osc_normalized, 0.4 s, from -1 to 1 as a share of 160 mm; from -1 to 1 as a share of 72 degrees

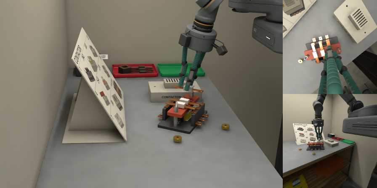R 450 166 967, 18 -12 -98, -2 -99 11, 21. Base. Camera 722 1446 1427, -9 -93 -36, -100 9 1

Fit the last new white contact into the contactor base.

[0.000, 0.005, -0.087, 0.000, 0.000, 0.000, 0.77, 0.000, 0.000, 0.000]
